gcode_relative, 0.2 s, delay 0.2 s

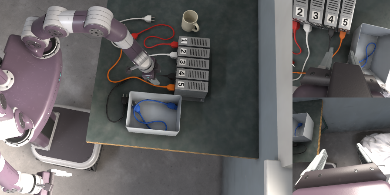R 295 -366 306, 68 7 -73, 17 -98 7, 94. L 549 209 174, 36 4 -93, 10 -99 0, 50. Base. Camera 608 -397 1675, -6 31 -95, 98 19 0

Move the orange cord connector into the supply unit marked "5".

T1 G91 G1 X0.4 Y0.1 Z-0.1
T2 G91 G1 X0.6 Y0.1 Z-0.3
